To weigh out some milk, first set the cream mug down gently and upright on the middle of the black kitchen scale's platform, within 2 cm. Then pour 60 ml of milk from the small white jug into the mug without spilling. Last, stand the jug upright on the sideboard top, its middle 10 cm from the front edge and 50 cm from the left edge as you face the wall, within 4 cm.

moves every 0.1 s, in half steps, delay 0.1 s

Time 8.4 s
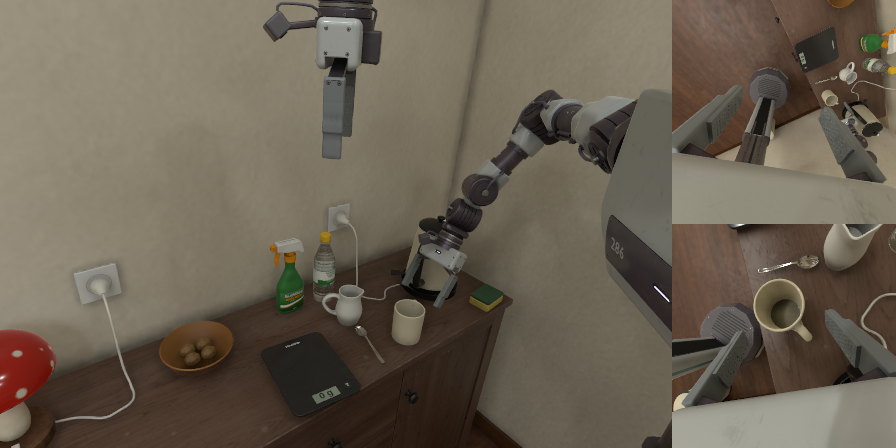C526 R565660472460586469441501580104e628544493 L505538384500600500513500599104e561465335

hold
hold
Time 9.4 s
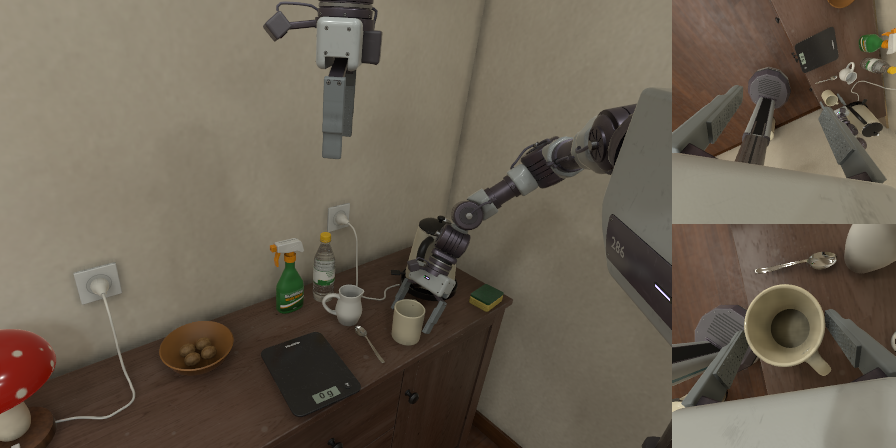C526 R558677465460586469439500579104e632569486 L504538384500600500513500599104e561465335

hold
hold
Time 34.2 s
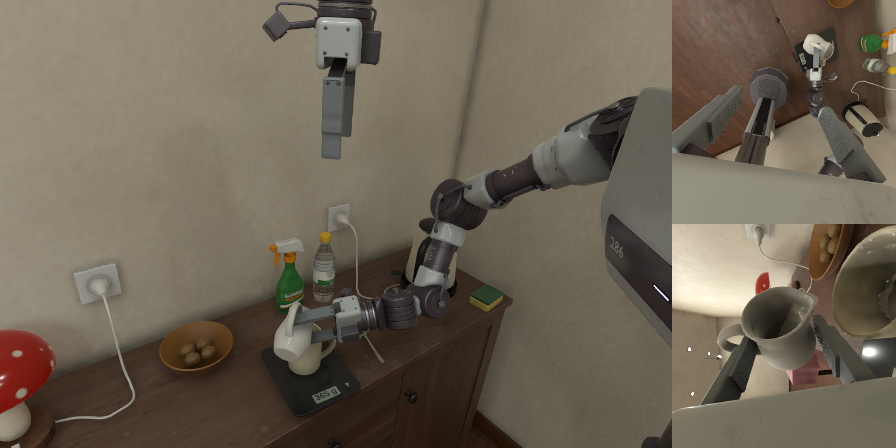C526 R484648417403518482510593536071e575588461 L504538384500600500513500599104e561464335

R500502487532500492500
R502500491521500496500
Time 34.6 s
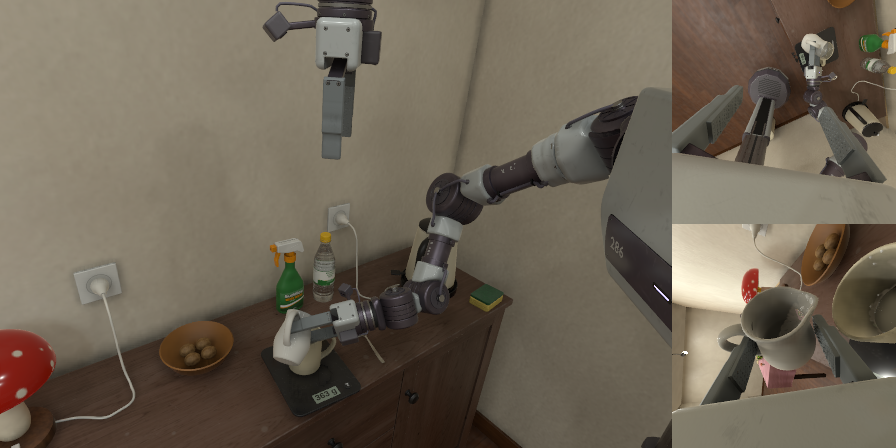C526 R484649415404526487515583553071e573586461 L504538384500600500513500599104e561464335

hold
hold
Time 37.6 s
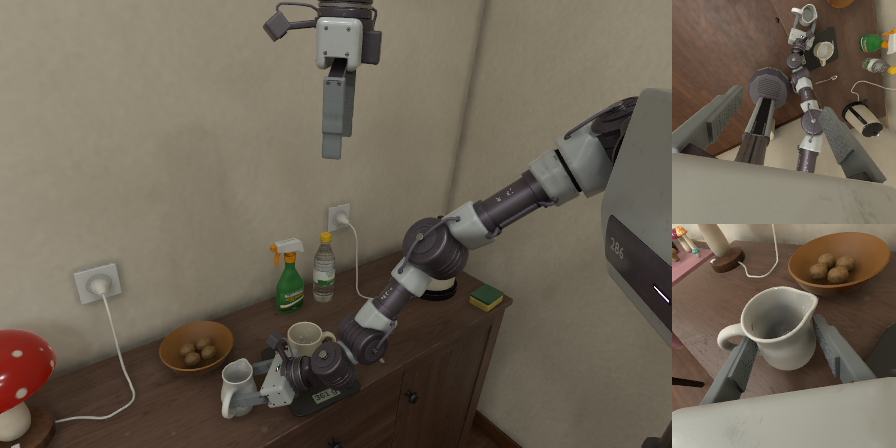C526 R456677405413546515517500599072e555595420 L504538384500600500513500599104e562465335

R506494499
R521486496
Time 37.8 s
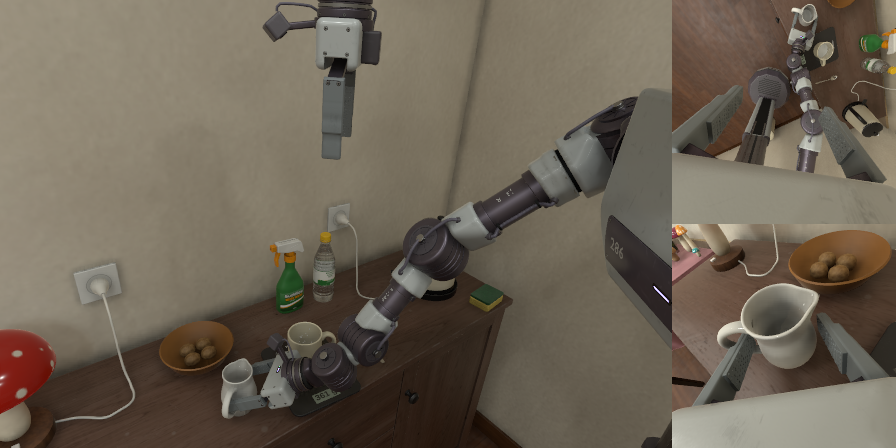C526 R456677405413546515517500599086e555595419 L504538384500600500513500599104e562465335

R539476493
R561462490
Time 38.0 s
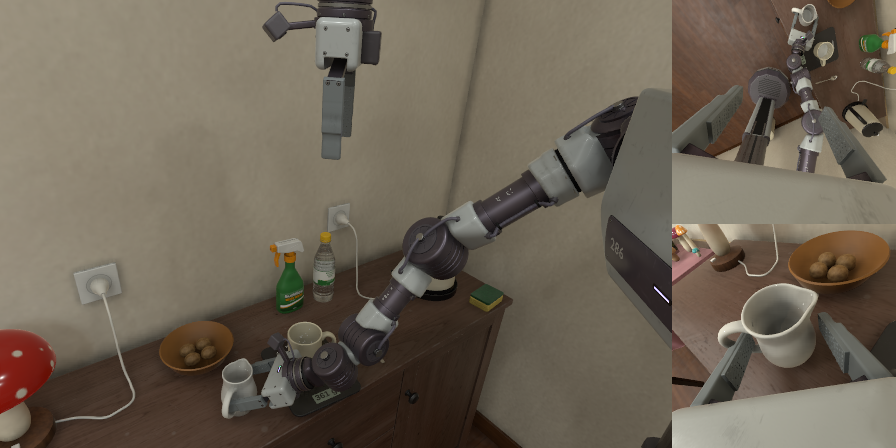C526 R457677405413546515517500599086e555595421 L504538383500600500513500599104e562465335

R577452487500500500512e494462572
R582440486
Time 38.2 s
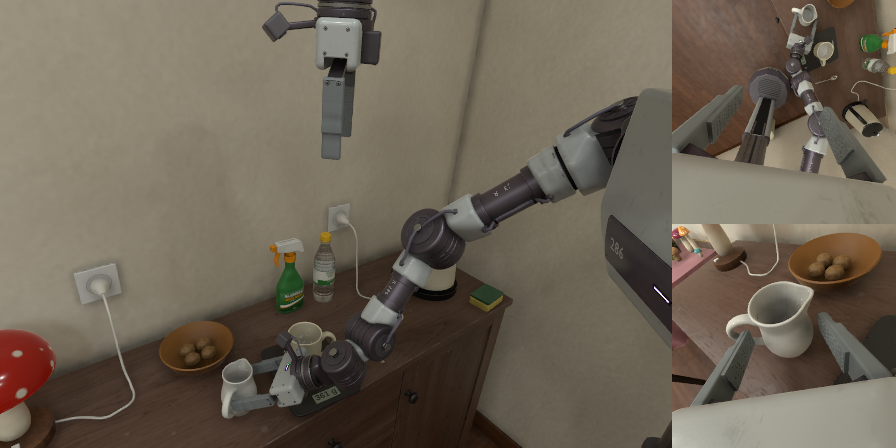C526 R462674404413546515517500599086e555592428 L504538384500600500513500599104e562465335

R578432485500498500517
R564436487
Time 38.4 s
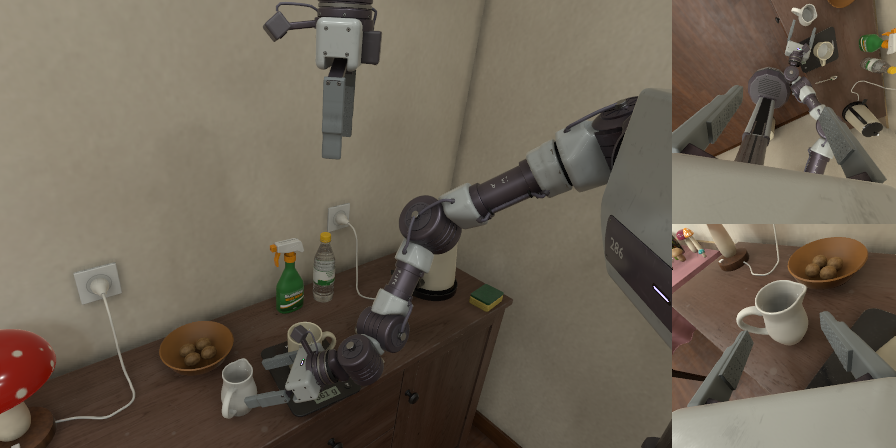C526 R470669402413547515517500599095e554588435 L505538384500600500513500599104e562465335

R549448490
R528468494e499490512
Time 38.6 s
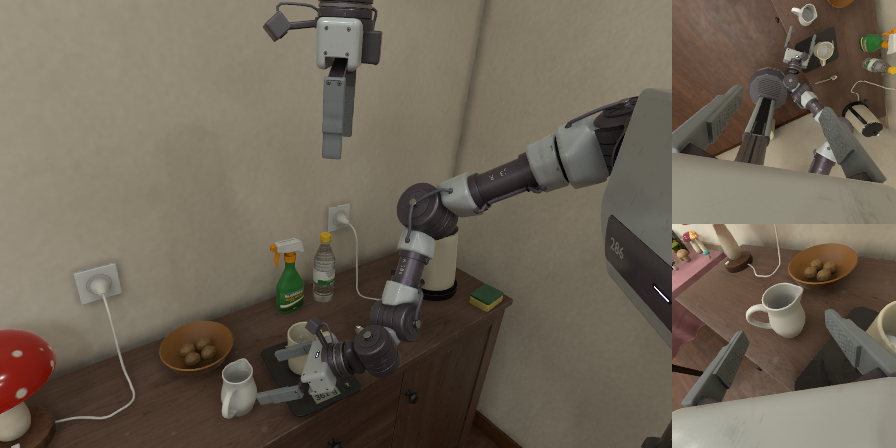C526 R477663401413547514516500599104e553584440 L505538384500600500513500599104e561465335

hold
hold
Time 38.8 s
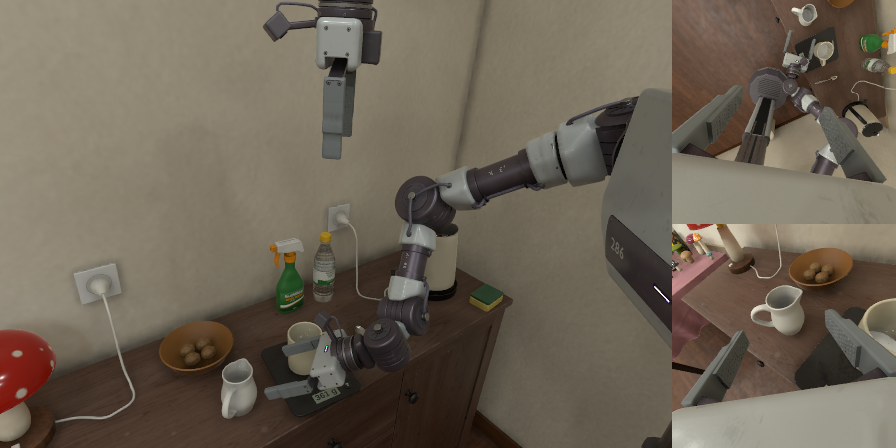C526 R480659401413547514516500599104e552581441 L505538384500600500513500599104e561465335

hold
hold
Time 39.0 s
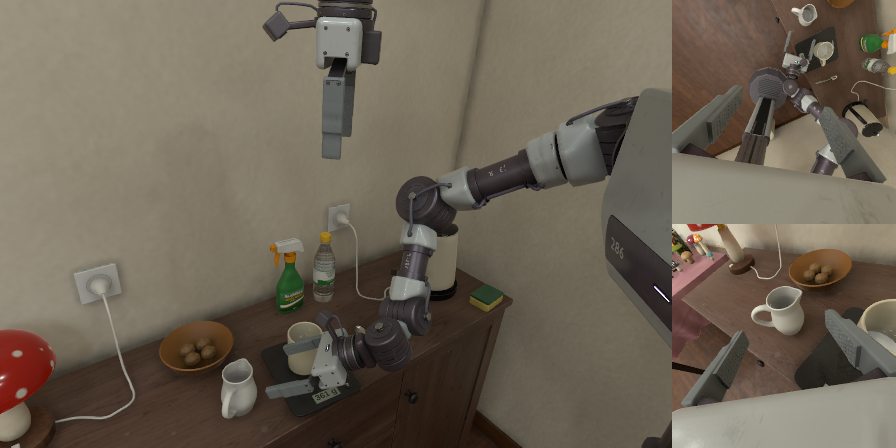C526 R480659401413547514516500599104e552582442 L504538384500600500513500599104e561465335

hold
hold
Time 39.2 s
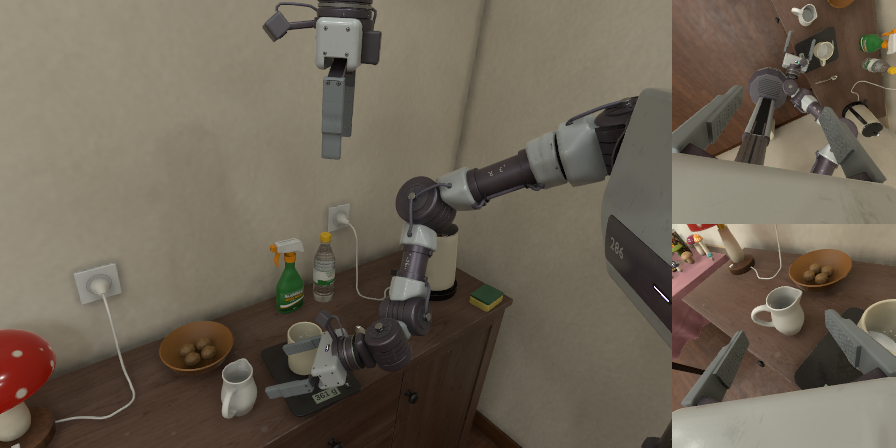C526 R480659401413547514516500599104e552582441 L504538384500600500513500599104e561465335

hold
hold
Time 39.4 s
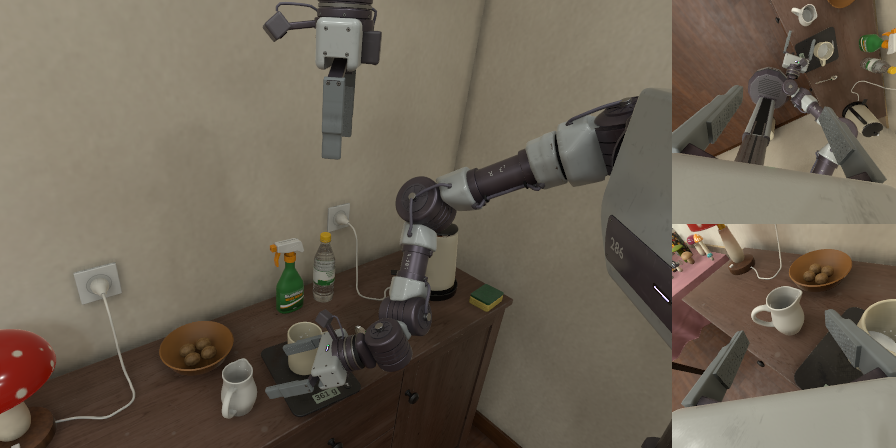C526 R480659401413547514516500599104e552582441 L504538384500600500513500599104e561465335

hold
hold
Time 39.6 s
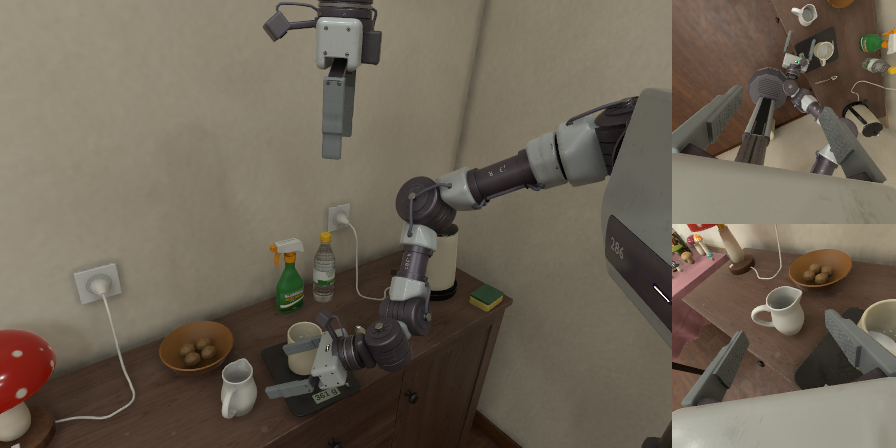C526 R480659401413547514516500599104e552582441 L504538384500600500513500599104e561465335

hold
hold
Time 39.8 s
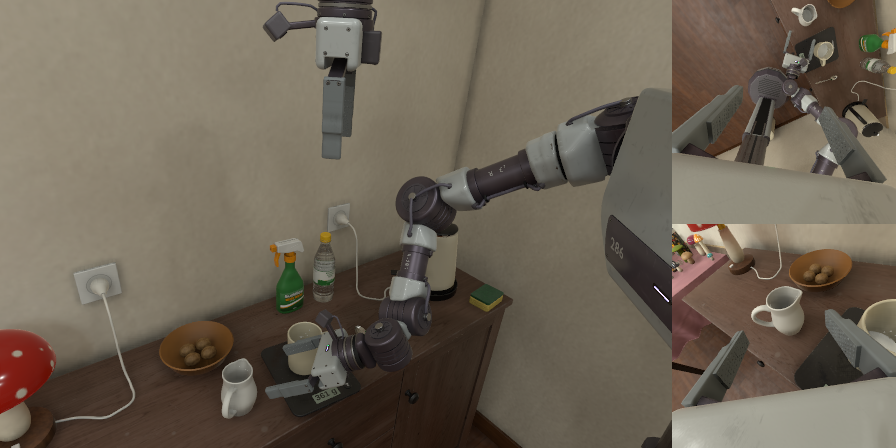C526 R480659401413547514516500599104e552582441 L504538384500600500513500599104e561465335

hold
hold
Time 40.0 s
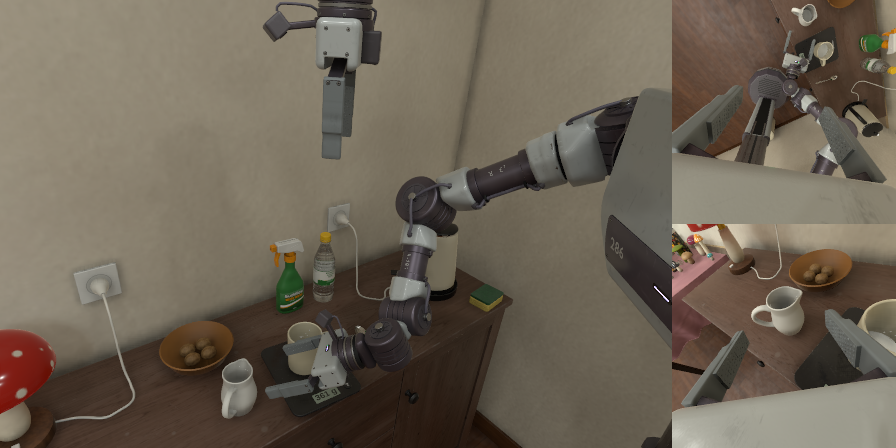C526 R480659401413547514516500599104e552582441 L504538384500600500513500599104e561465335

hold
hold
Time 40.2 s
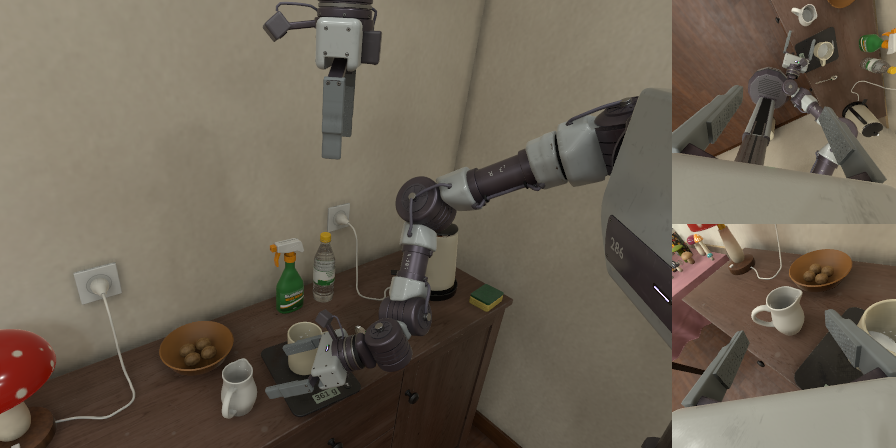C526 R480659401413547514516500599104e552582441 L504538384500600500513500599104e561465335

done
